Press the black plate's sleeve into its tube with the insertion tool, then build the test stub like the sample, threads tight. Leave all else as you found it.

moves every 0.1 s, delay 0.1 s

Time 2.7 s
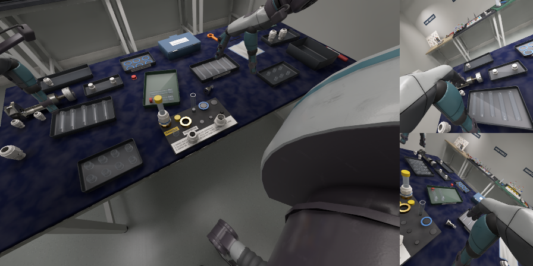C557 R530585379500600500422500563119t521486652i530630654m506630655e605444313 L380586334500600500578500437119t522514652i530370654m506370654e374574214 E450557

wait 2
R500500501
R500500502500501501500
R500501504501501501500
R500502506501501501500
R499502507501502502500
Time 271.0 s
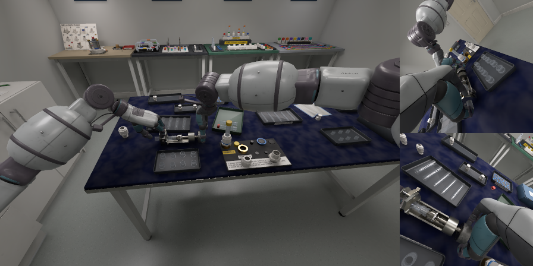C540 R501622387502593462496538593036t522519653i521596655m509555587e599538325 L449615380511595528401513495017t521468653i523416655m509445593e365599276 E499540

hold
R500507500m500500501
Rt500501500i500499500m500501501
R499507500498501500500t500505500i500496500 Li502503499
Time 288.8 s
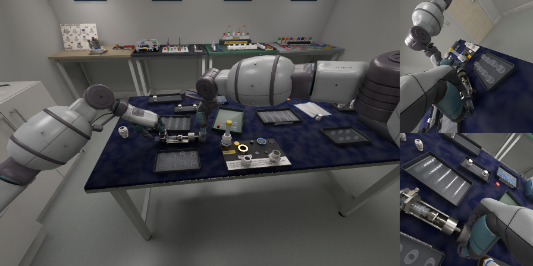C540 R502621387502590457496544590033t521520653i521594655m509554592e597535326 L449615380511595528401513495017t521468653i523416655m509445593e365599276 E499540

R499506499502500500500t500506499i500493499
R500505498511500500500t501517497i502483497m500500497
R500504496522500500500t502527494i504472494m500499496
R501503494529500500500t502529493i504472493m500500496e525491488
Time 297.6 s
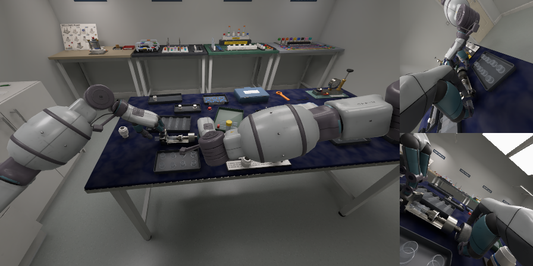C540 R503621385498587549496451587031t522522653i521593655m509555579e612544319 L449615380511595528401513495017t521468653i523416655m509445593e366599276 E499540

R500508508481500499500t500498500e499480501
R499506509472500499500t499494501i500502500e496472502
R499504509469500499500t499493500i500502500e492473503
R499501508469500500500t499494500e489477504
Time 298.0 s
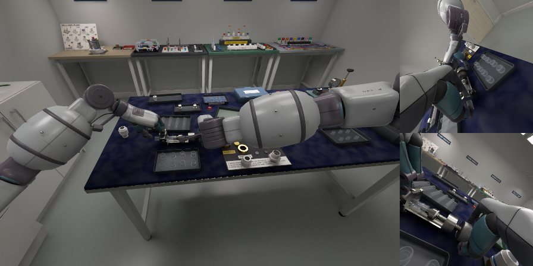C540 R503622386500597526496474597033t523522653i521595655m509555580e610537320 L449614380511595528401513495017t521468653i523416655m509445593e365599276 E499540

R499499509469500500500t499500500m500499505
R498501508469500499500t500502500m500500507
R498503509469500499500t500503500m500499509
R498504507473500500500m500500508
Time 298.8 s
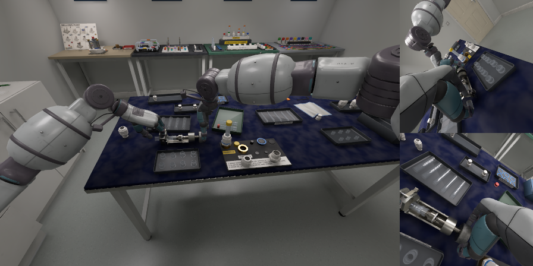C540 R502621387502590457496543590035t522519653i521596654m509554592e597532325 L449614380511595528401513495017t521468653i523416655m509445593e365599276 E499540

R500507500498500500500t499502500i500498500m499501501
R500507500497500500500t500504500i501495500
R500507500499500499500t500504500
R500506499504500499500t500499500i500500501
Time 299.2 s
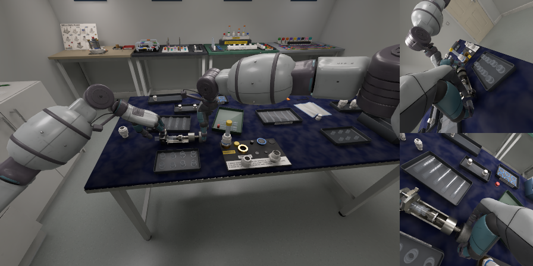C540 R502621387501590456496544590033t521521653i522594654m508554593e597533325 L449614380511595528401513495017t521468653i523416655m509445593e365599276 E499540

R500504497515500500500t501510499i501492499m500500499 Li502504499
R501503496524500500500t501521496i502481496m501499496
R501502494529500500500t502530494i504472493e522491489
R500503494531500501500m500500496e520496490
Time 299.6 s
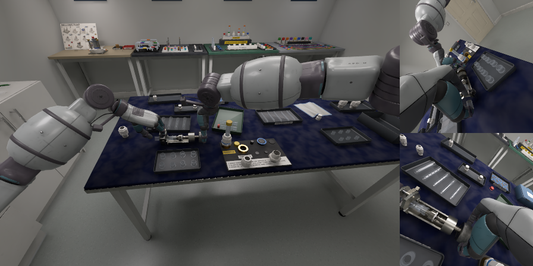C540 R503622387501597475496525597030t522522653i522591654m508554591e602530323 L449615380511595528401513495017t521468653i523415654m509445593e366599276 E499540

R500504494531500501500t502530493i504472493m500500496
R500504495531500501500t502529493i504473493m500500496
R500505495530500501500t502527494i504474494m500500496e507527498 Li502506501
R500506495529499501500t501526495i503475495m500500496e504529499
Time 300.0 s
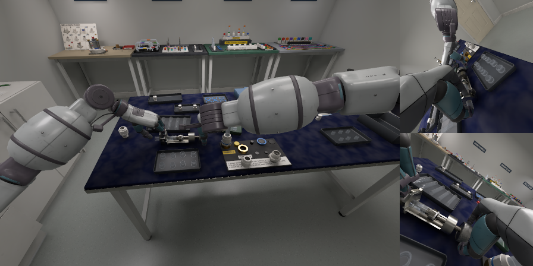C540 R503622386500599515496485599029t522523653i522591654m509554586e609533320 L449615380511595528401513495018t521468653i523415654m509445593e366599276 E499540

R499505497520499501500t501525495i503476495m500500496e501520500
R499506500509500501500t501523496i503477495m500500496
Rt501519496i503479495m500501497
Rt501517497i502482496
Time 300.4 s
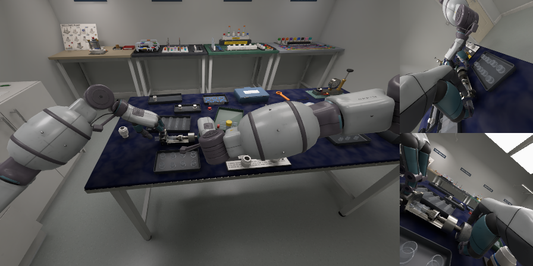C540 R502621385497588548496452588028t521524653i522592655m509554581e610541320 L449615380511595528401513495017t521468653i523416655m509445593e365599276 E499540

Rt501514498i502485497m500501499 Li502504500
R500507503502500499500t501506499i501494499
R500507502504500499500t501500500i500500501m500499501
R500507503502500500500t500499500i500501500
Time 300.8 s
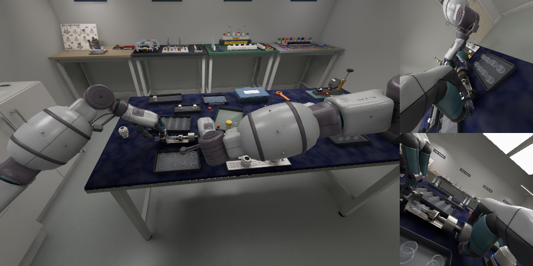C540 R503621385498587549496451587030t522524653i522593655m509555579e610541320 L449615380511595528401513495017t521468653i523416655m509445593e366599276 E499540

R500507504498500500500 Li502503500
R500507507488500499500t500498500i500500499e500489500
R500507509476500499500t500496501i500501500e496477501 Li502504499
R500505510469500499500t499494501i500502500e496478501
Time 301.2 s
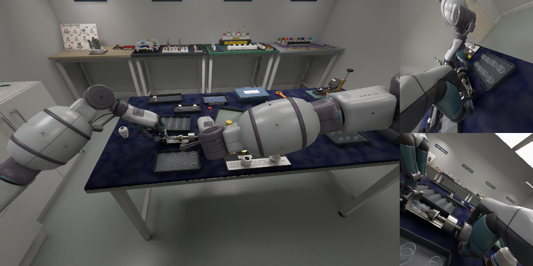C540 R503622385498592538496462592030t522524652i521595655m509554580e610539320 L449615380511595528401513495017t521468653i523416655m509445593e365599276 E499540

R499502509467500499500t499494501i500502500e495491502
R499500509467500499500i500501500m500500503
R499501509468500499500t500500499m500500507
R498502509468500500500t500501500i500499500m500500508
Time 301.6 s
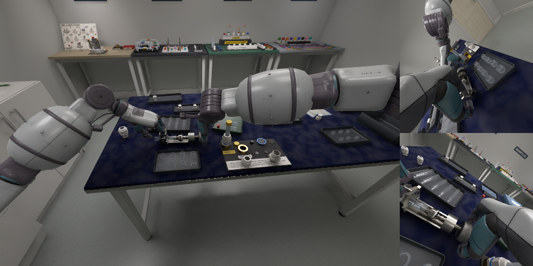C540 R503623386501600496496504600037t521518653i521597655m509554581e607533321 L449615380511595528401513495017t521468653i523416654m509445593e365599276 E499540

R498504508470500500500t500502500m500500508
R499504505480500500500m500500506
R499506501491500500500 Li502504501
hold
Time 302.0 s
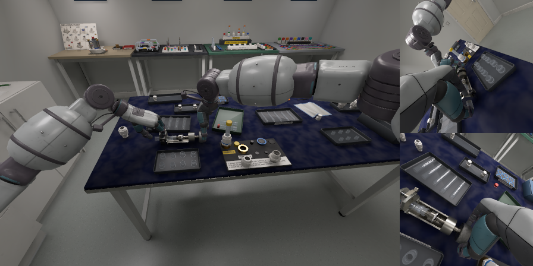C540 R503621387501591457496543590035t521520653i521595654m509554591e599534325 L449615380511595528401513495017t521468653i523415654m509445593e366599276 E499540

hold
R500507500498500499500i500499500m500501501
R500507501497500499500t500504500i500496500
R500507501499500499500t500505500i500495500
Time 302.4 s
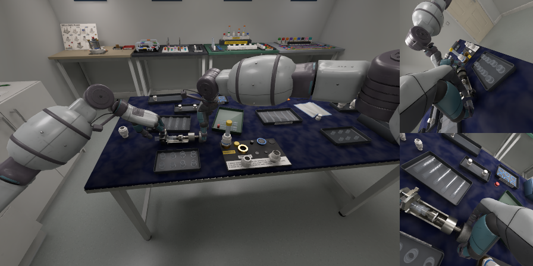C540 R502621387501590456496544590034t521520653i521595654m509554593e598535325 L449614380511595528401513495017t521468653i523415655m509445593e365599276 E499540

R500506499504500500500i500501500e504494498 Li503505500
R500505497514500500500t501505499i501495499m500500499e515491493
R501503495524500500500t501516497i502484497m500500496e523490489
R501502494530500500500t502527494i504474494e525494488
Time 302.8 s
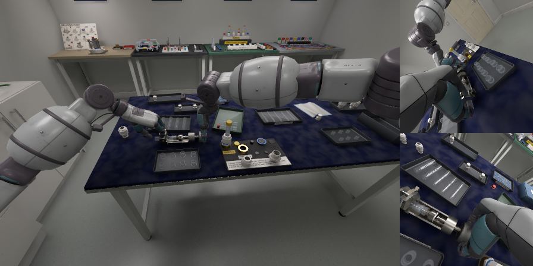C540 R503622387501595469496531595031t521522653i522593654m509555592e600532324 L449614380511595528401513495017t521468653i523416655m509445593e366599276 E499540

R500502494532500501500t502529494i504472494m500500496e520500490
R500503494532500501500t502529493i504471493m500500496 Li502505500
R500504494532500501500m500500496
R499505494532500501500t502527494i504473494m500500496e509528497
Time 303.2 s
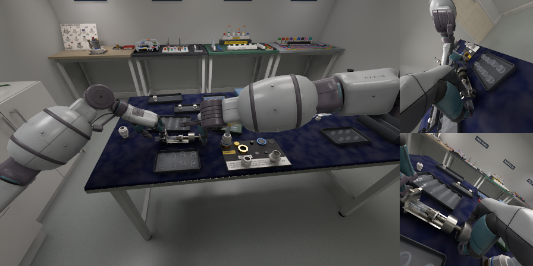C540 R503622386500599516496484599029t522524653i522591654m509555587e609533320 L449615380511595528401513495017t521468653i523416655m509445593e366599276 E499540

R499505496529500501500t502525494i504475494m500500496e502526500
R499504498518499501500t501524495i503476495m500500496
R499506501t501522495i503477495m500500496
Rt501521496i503478495
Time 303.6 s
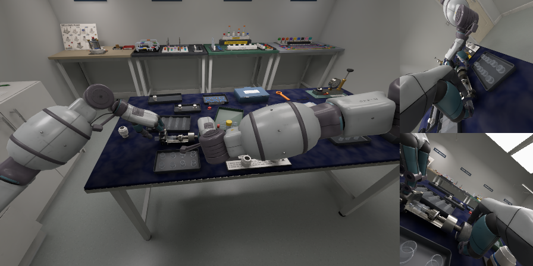C540 R503621385497588547496453588029t522525653i522592655m509555582e611542319 L449614380511595528401513495017t521468653i523416655m509445593e365599276 E499540

Rt501520497i503479496m500501498 Li502503499
Rt501515498i502484497
R499506503503500500500t500505499i500495499m500500501
R499506502505500500500t500500499i500501500
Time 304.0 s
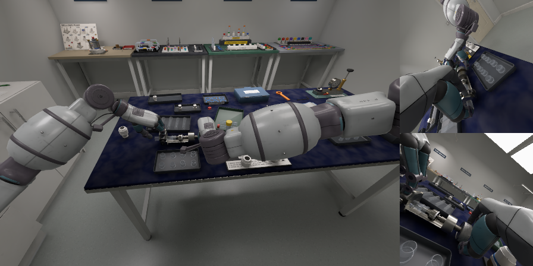C540 R503621385497588547496453588029t522524653i522592655m509556579e612542319 L449614380511595528401513495017t521468653i523416654m509445593e366599276 E499540

R500507503502500500500t500499500
R500507504496500499500 Li502504501
R500507507485501499500t500498501i500499500e498486501
R500506509474501499500t500496501i500502500e495474502
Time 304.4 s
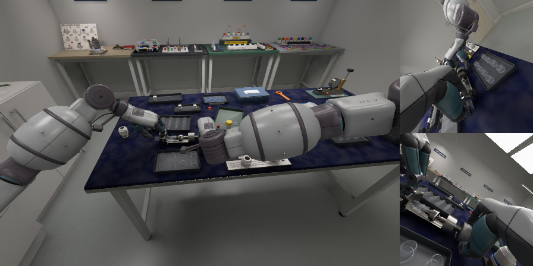C540 R503621385498590545496455589030t522525652i521596655m509555580e612543319 L449615380511595528401513495017t521468653i523415654m509445593e365599276 E499540

R499504510469500499500t500495501e495474502
R499502509469500499500t500495500e493490503
R499500509469500499500t500498500m500499504e490498505
R499501509468500499500i500499500m500500507e484499508
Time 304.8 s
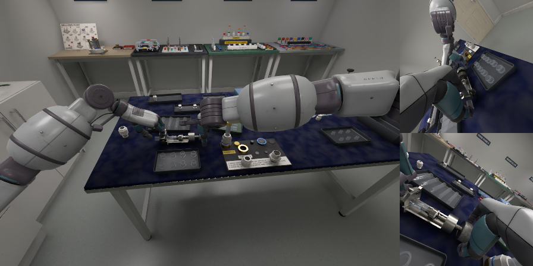C540 R503623386500600507496493600036t522520653i521597655m509555580e609535320 L449614380511595528401513495017t521468653i523415655m509445593e366599276 E499540

R499503509468500500500m500499509e477499511
R498503509470500500500m500500507
R498504505480500500500m500500505
hold
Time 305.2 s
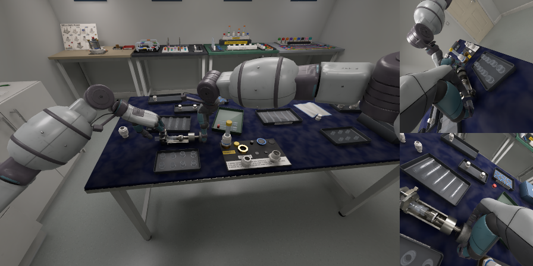C540 R503622388501591459496541591035t522519653i521595654m509554590e600535324 L449615380511595528401513495017t521468653i523416655m509445593e366599276 E499540

Ri500502500
hold
Rt500501500i500499500m500500501
R500507501498499499500t500505500i501496500
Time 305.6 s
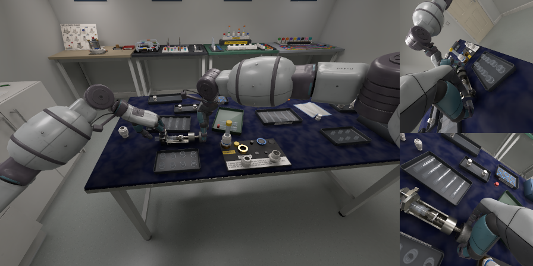C540 R502622387501590457496543590035t522519653i521595654m509554592e598536325 L449615380511595528401513495017t521468653i523416655m509445593e365599276 E499540

R500507501497499499500
R500506500499500500500t499500500i500501500
R500505499503500500500t500509499i501492499m500500499
R500504498513500500500t501520497i502481497m500500496
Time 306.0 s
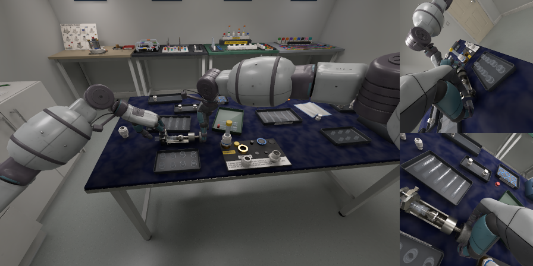C540 R503622387501590457496543590032t522521653i522593654m509554593e598536325 L449615380511595528401513495017t521468653i523416655m509445593e366599276 E499540

R500503496524501500500t502529494i504472494
R501503494530500500500m500500496e525493488
R501504493532500501500t503531493i504472493m500500496e522499489
R500505494532500501500t503530493i504474493m500500496e519509491
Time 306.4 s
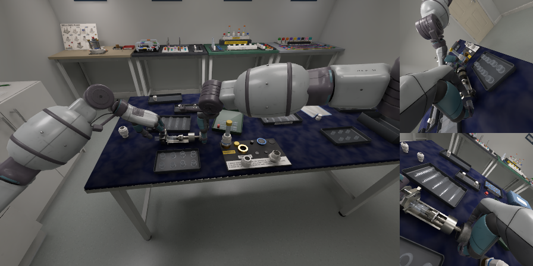C540 R503621386501600491496509600029t522522653i522590654m509554588e606533322 L449614380511595528401513495017t521468653i523415655m509445593e366599276 E499540

R500506494532500501500t502528494i504475494m500500496e513521494 Li502505500
R500507495532500501500t502527494i503476494m500500496e510527496
R499507495530499501500t502526495i503477495m500500496e504529498
R499507497520499501500t502525495i503478495m500500496e502520499
